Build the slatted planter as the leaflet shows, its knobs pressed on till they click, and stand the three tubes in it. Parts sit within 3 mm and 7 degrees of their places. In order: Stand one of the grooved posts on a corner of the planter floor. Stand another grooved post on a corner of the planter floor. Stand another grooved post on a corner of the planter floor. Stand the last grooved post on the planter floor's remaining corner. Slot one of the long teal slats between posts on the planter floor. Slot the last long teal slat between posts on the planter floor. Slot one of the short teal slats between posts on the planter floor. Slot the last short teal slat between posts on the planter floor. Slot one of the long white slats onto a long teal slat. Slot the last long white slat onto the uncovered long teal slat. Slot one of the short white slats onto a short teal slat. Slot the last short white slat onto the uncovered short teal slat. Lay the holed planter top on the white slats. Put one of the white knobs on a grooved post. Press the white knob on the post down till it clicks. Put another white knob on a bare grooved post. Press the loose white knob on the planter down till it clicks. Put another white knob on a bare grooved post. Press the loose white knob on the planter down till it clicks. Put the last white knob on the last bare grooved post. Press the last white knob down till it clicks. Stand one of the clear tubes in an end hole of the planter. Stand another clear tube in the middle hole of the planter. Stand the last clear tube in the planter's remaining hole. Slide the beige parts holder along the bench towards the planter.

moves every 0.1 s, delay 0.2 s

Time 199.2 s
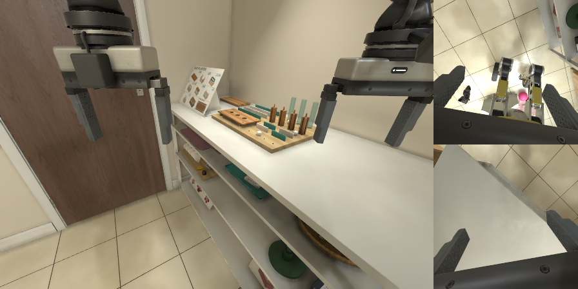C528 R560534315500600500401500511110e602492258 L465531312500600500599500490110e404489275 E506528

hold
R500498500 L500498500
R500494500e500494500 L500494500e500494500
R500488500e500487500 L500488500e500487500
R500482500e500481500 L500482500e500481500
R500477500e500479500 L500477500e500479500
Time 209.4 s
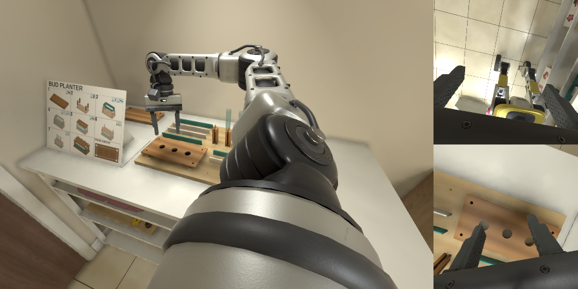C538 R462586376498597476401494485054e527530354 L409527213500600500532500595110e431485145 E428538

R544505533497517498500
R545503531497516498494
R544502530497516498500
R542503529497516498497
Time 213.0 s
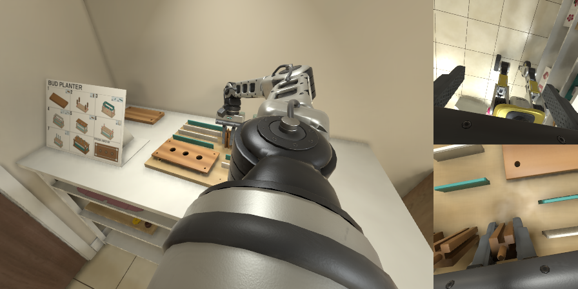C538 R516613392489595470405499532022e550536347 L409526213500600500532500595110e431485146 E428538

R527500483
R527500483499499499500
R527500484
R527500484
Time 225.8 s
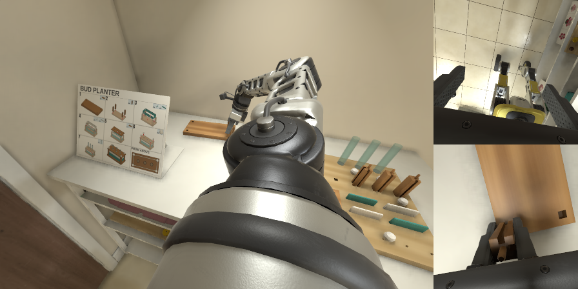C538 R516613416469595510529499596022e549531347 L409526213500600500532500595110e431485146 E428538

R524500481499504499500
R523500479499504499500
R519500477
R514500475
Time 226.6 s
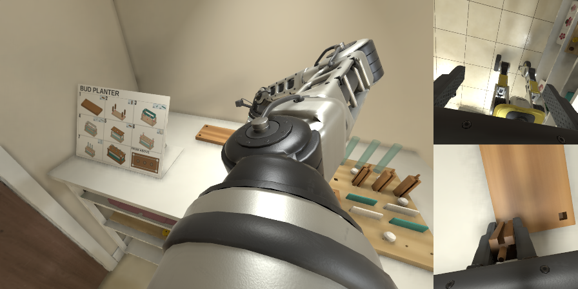C538 R529613397471595511535500594022e566521334 L409526213500600500532500595110e431485146 E428538

R494500471499497501500
R494500471499497501500
R494500471499496501500
R495500472500496501500
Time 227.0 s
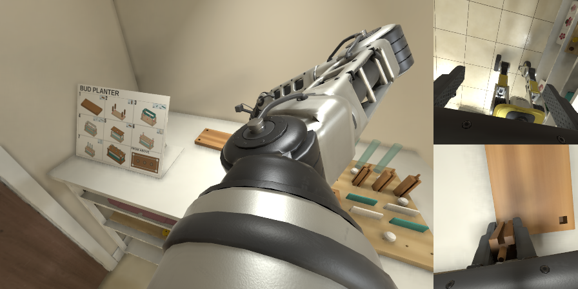C538 R527613385471595510532500595022e569516329 L409526213500600500532500595110e431485146 E428538

R495500472500497501500
R495499471499497501500
R495500473499497500500
R496500477500497500500
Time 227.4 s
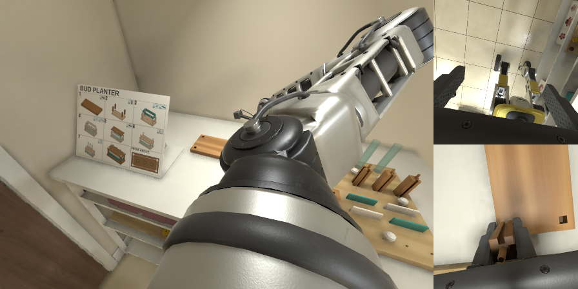C538 R525613374470595509528500596022e571511325 L409526213500600500532500595110e431485146 E428538

R497499485
hold
hold
R499499500
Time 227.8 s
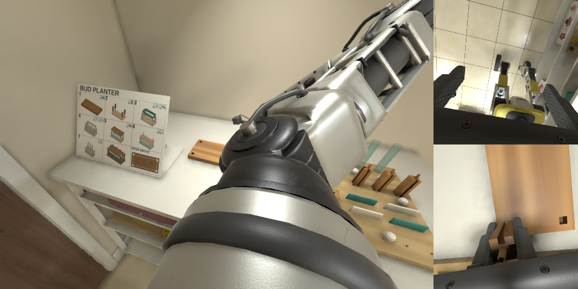C538 R524613367470595508526500596022e570508324 L409526213500600500532500595110e431485146 E428538

R499500500500500501500
R500500500500504500500e499500501
R500501501499508498516e495495504
hold
hold
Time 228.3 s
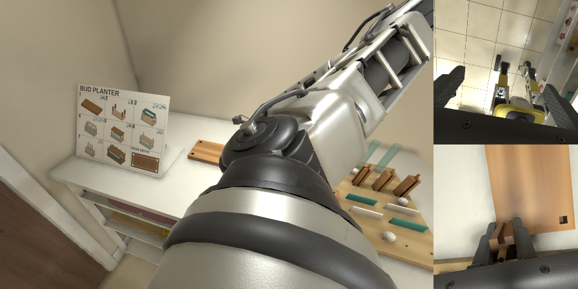C538 R524613368472595509532500595023e569507324 L409526213500600500532500595110e431485146 E428538

R500500500500501500500
R500497500
R500481500
R500463501
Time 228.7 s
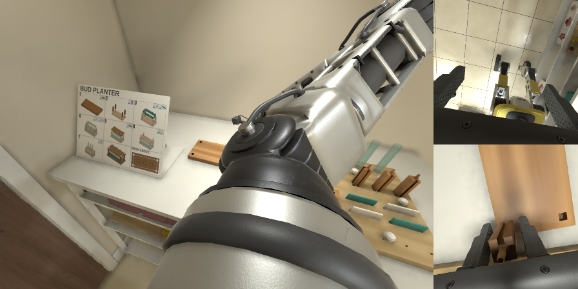C538 R524613368473596510534500594038e569506325 L409526213500600500532500595110e431485146 E428538

R494452504499504499500
R486450509497509497500
R475462516495517494500
R466476523494524493500
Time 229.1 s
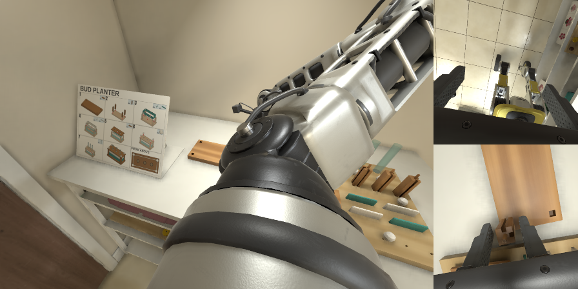C538 R522597369474596510538501593038e568497319 L409526213500600500532500595110e431485146 E428538

R460485525493527492500
R459486525493527492500
R461486523493526492500
R464487522494524493500e466509527
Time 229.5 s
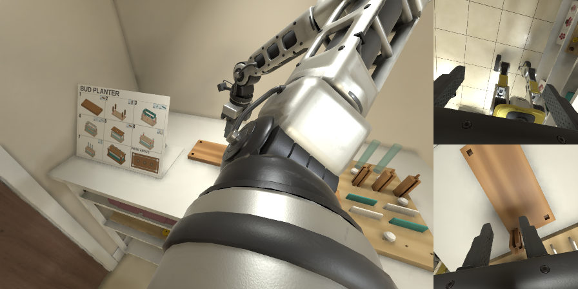C538 R506586380490599506570503571038e551491331 L409526213500600500532500595110e431485146 E428538

R471490517495519495500
R480492512497514496500
R489495506499507498500
hold
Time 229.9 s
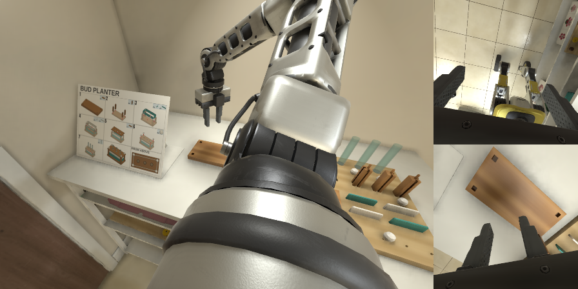C538 R495582386499600500587501550038e539494340 L409527213500600500532500595110e431485146 E428538

hold
hold
R500500501500500500500 B500500497
B500500490
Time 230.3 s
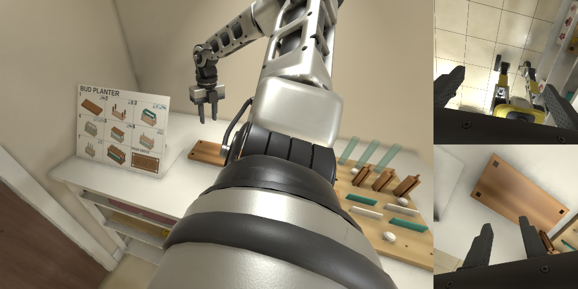C538 R493581387500600500589500546038e538495341 L409527213500600500532500595110e431485146 E428538

B500500479
R501500500 B500500467
R502500500 L500500501 B500500456
B500500446
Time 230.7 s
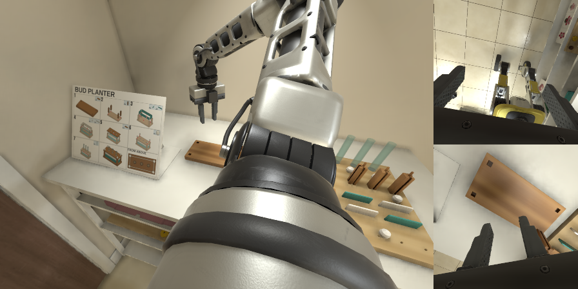C538 R493581388500600500589500546038e539495340 L409527213500600500532500595110e430485147 E428538

L500500501 B501500438
R501500500 B501500431
R501500500500501500500 B500500426
B500500422
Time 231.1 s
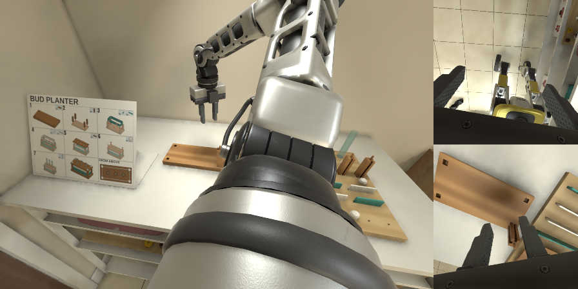C538 R493581388500600500589500546038e538494340 L409527213500600500532500595110e431485146 E428538

B500500420
B500500420
B500500421
B500500424
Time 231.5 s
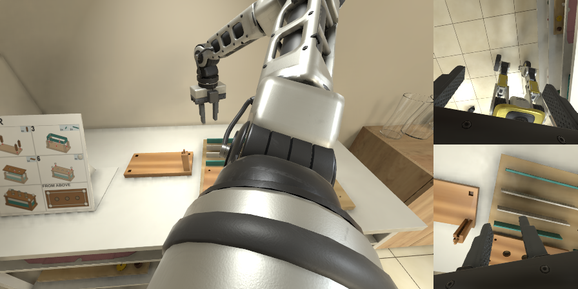C538 R494581388500600500589500545038e542494339 L409527213500600500532500595110e428485148 E428538

B500500429
L500500500 B500500436
B500500443
R499500500 B500500452
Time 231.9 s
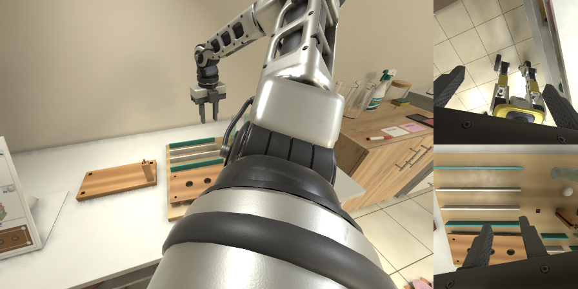C538 R494581388500600500589500545038e538494340 L409527213500600500532500595110e431485146 E428538

B500500462
L500500499 B500500473
R499500500 B500500484
R498500500500499500500
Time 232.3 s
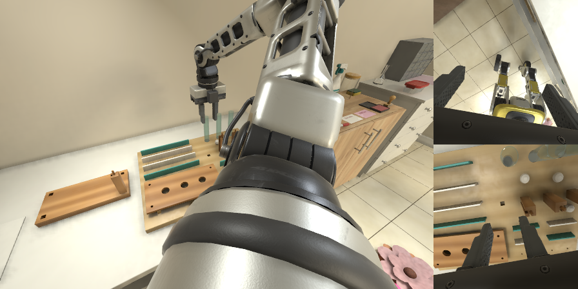C538 R493581388500600500589500545038e538494340 L409527213500600500532500595110e431485146 E428538

L500500499
hold
hold
hold
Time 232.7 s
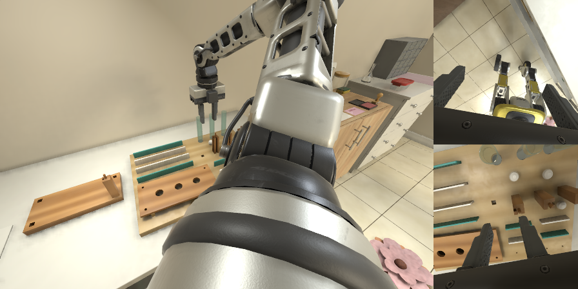C538 R493581388500600500589500546038e538495341 L409527213500600500532500595110e431485146 E428538

hold
E514506
E541518
E570531
E584537
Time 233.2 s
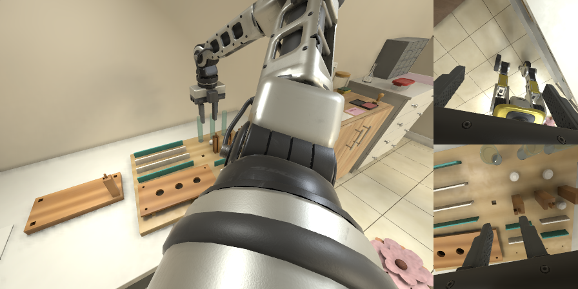C540 R501580388500600500591500542038e544494339 L408526218500600500537500593110e427485150 E431539

E575533
E548521
hold
hold
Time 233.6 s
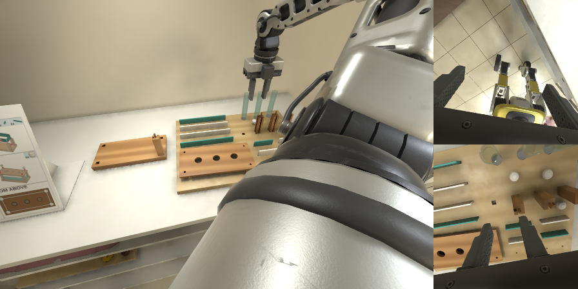C547 R547577382500600500599500514038e574491323 L409523246500600500562500578110e407482175 E448547

hold
hold
hold
hold
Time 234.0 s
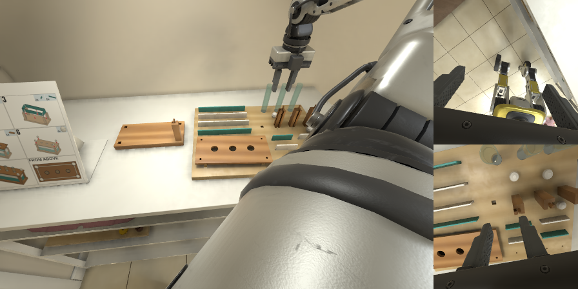C548 R555577380500600500600500509038e578491319 L410523251500600500566500575110e405481180 E451548

hold
Re509510499
Re516519499
Re518522498
Re515522499
Re514522499
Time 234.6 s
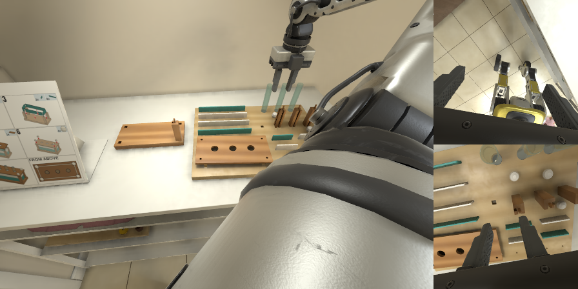C548 R555577380500600500600500508038e583497318 L410523251500600500566500575110e404481180 E451548

Re512521499
Re510521500
Re509522500
Re507521501
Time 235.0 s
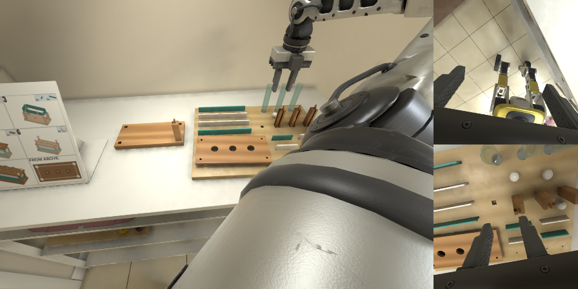C548 R555577380500600500600500508038e589506318 L410523251500600500566500575110e404481180 E451548

Re506519500
Re505517500
Re504518501
Re503516501
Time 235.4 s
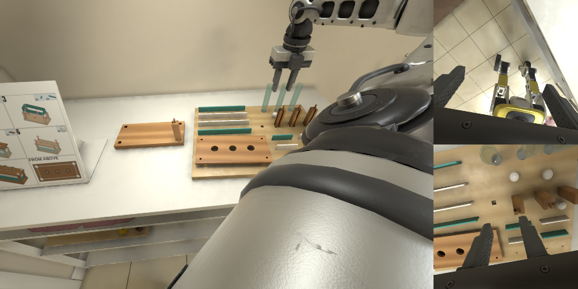C548 R555577380500600500600500508038e592514318 L410523251500600500566500575110e405481180 E451548

Re502515501
R500500500e501515502
Re502514500
Re501513501
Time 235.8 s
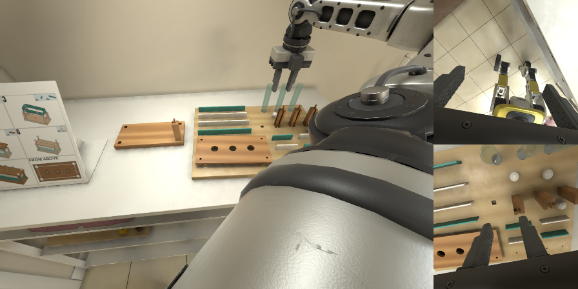C548 R555577380500600500600500508038e593521318 L410523251500600500566500575110e405481180 E451548

Re500512502
Re501514501
Re501513501
Re500511501
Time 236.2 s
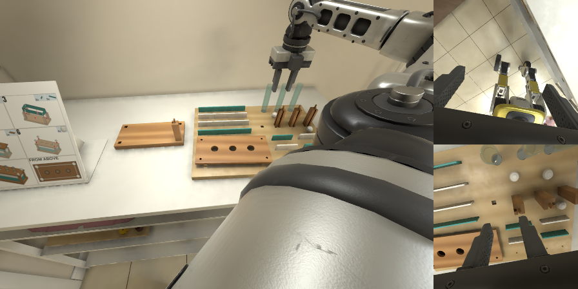C548 R555577380500600500600500508038e593527319 L410523251500600500566500575110e405481180 E451548

Re499510501 Le500502500
hold
hold
R500500500
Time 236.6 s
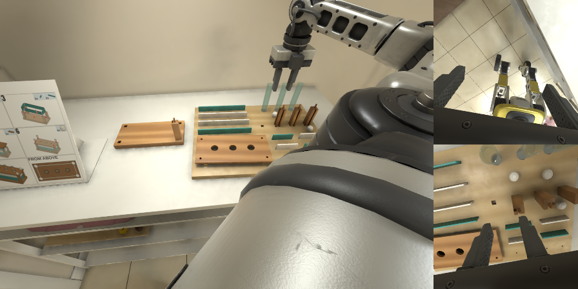C548 R555577380500600500600500508038e593530319 L410522251500600500566500575110e405481180 E451548

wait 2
R509510497500501500500
R517521495500503500500
R517526495500503500500
R511524497500502500500
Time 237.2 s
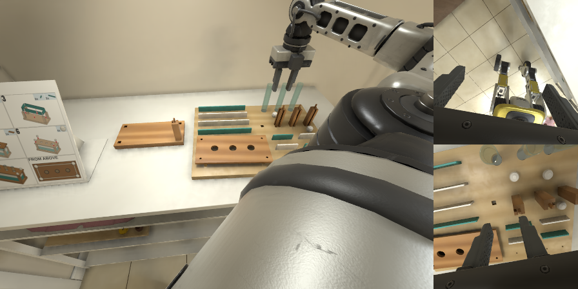C548 R557579379500600500600500507038e595530317 L410522251500600500566500575110e405481180 E451548

R506515498e502503495
hold
R500500500
hold
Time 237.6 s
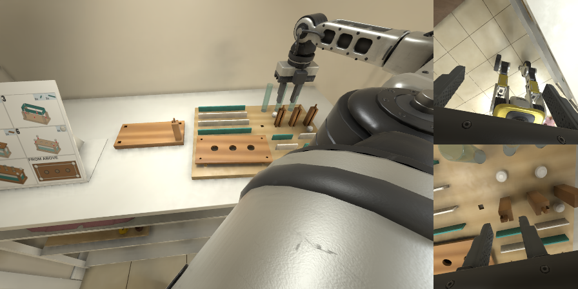C548 R562588378500600499600500505038e596531315 L410523251500600500566500575110e404481180 E451548

R500503500
R500517500
R500533500
R500539501
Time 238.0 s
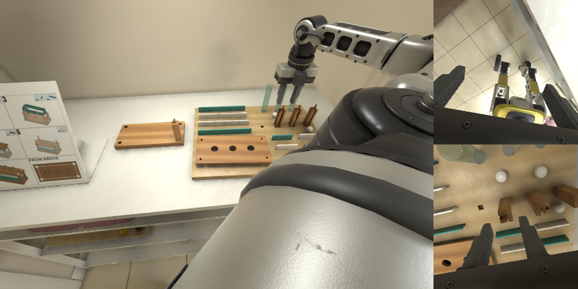C548 R562591378500600500600500505038e596531315 L410523251500600500566500575110e404481180 E451548

R500537501
R500533500501500500500e496504504
R500528499e497503504
R500517500
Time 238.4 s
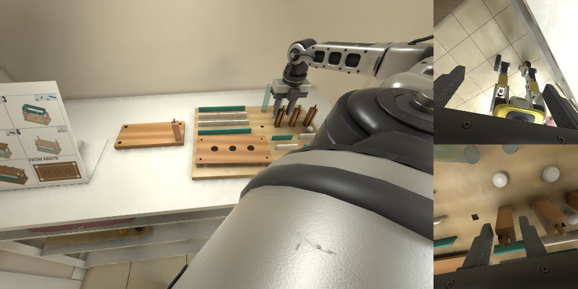C548 R562607378500600500600500505038e594531317 L410523251500600500566500575110e404481180 E451548

R500507500
hold
R500500500
R500500500500500500462
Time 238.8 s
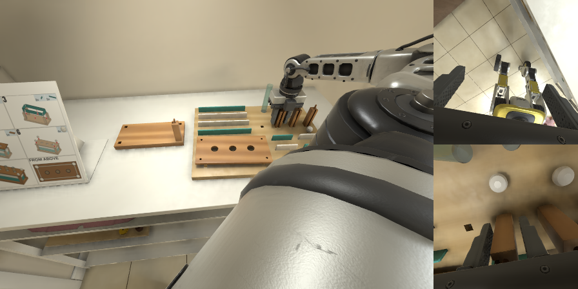C548 R561611378500600500600500505038e593532318 L410523251500600500566500575110e404481180 E451548

hold
hold
hold
R500498500
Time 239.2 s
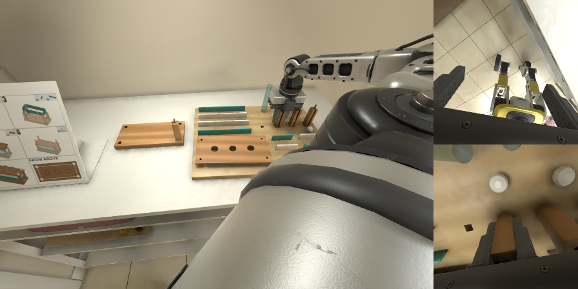C548 R561611378500600500600500505022e593532318 L410523251500600500566500575110e404481180 E451548

R500486500
R497474500
R483468500
R466469501
R452480502
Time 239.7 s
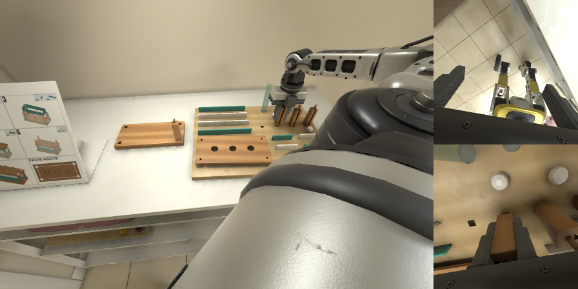C548 R559602378500600500600500505022e594531317 L410523251500600500566500575110e404481180 E451548

R446493502
R444500502499499500500
R443501502
R443502502
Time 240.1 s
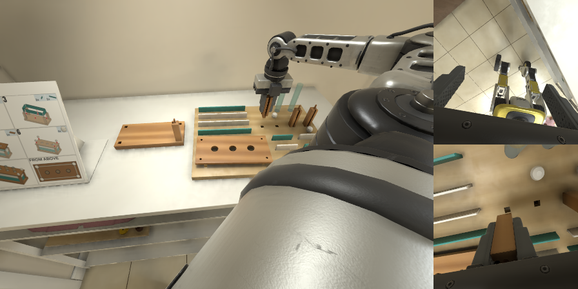C548 R540597379500600500600500505022e585530327 L410523251500600500566500575110e404481180 E451548

R443502501
R443502501
R443501502501499500500e458497522 Le500500501
R443501502e455496520
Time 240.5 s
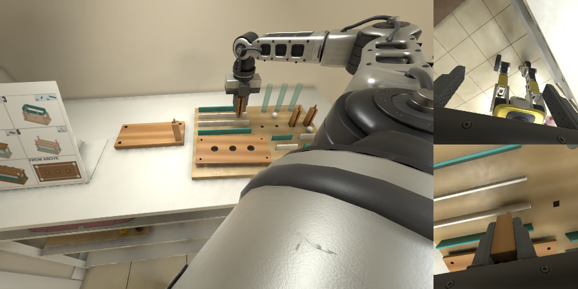C548 R513598380500600499600500506022e570530338 L410523251500600500566500575110e404481180 E451548

R443501502e453497516
R444502501
R444502502
R444501502500499501500
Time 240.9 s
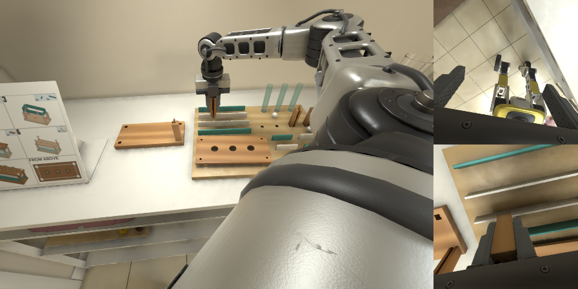C548 R488599381501600500600499506022e550529346 L410523251500600500566500575110e404481180 E451548

R447502501
R459506501
R472509501
R486507501
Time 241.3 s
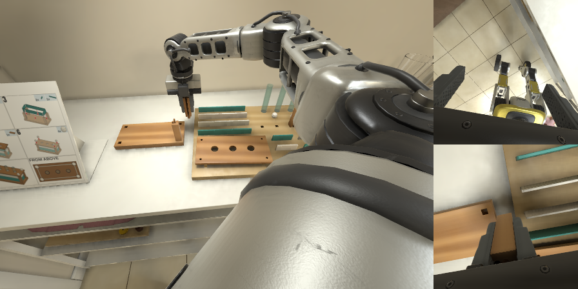C548 R467600381500600500600500507022e529531347 L410523251500600500566500575110e404481180 E451548

hold
hold
hold
R500501500
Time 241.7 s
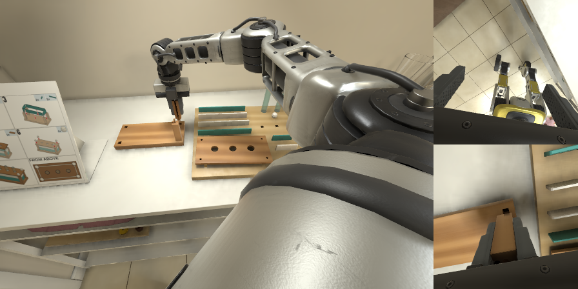C548 R463602382500600500600500507022e525533347 L410523251500600500566500575110e404481180 E451548

R500503500
R500505500
R500506500
R500506500
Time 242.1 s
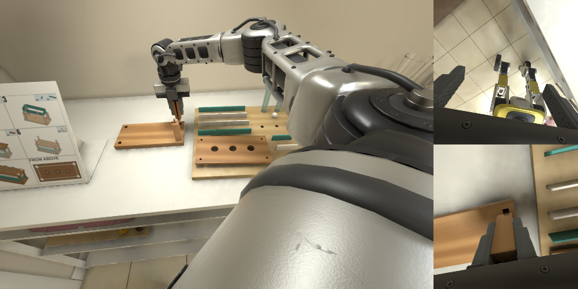C548 R463603382500600500600500507022e525533347 L410523251500600500566500575110e404482180 E451548

R500506500
R500506501
R500506501
R500506500
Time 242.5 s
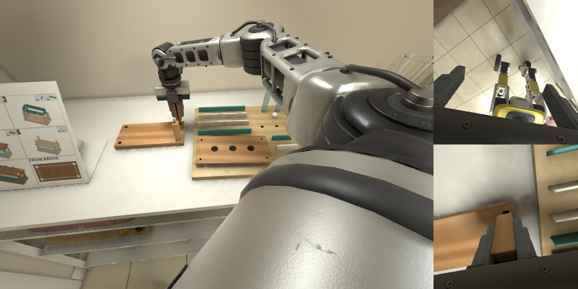C548 R463606382500600500600500507022e524534347 L410523251500600500566500575110e404482180 E451548

R500506500501499500500
R500506500
R500505500
R500506500
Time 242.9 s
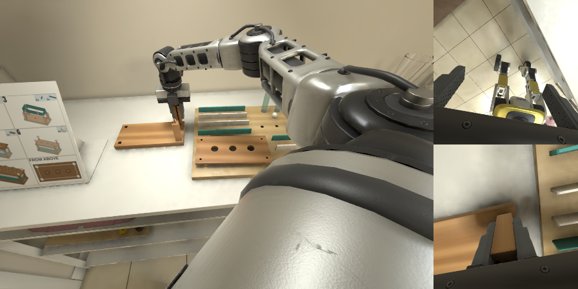C548 R463608382500600501600500508022e524535346 L410523251500600500566500575110e404481180 E451548

R500506500
hold
hold
hold
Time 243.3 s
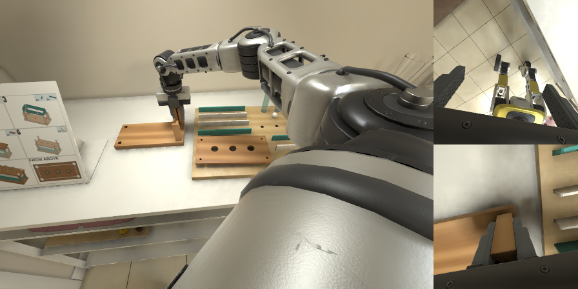C548 R463610382500600501600500508022e523536346 L410523251500600500566500575110e404481180 E451548

hold
R500500500
R500501498
R501501489
R503501478500499500500
R503500471
